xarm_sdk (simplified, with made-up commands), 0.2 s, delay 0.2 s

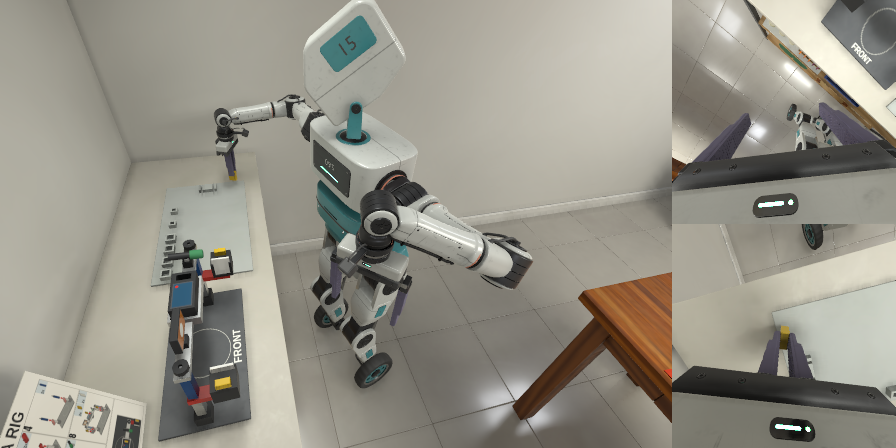R 270 -614 73, 0 0 -100, 66 75 0, 15. L 315 416 348, 0 0 -100, 48 -88 0, 128. Base. Camera 636 752 989, -42 -61 -67, -84 54 4
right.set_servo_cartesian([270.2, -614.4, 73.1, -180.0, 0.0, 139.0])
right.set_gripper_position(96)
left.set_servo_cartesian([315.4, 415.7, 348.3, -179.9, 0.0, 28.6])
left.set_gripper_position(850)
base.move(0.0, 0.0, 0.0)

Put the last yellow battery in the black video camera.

right.set_servo_cartesian([287.3, -586.6, 150.6, -180.0, 0.1, 138.5])
right.set_gripper_position(0)
left.set_servo_cartesian([315.3, 415.9, 348.2, -179.9, 0.0, 28.6])
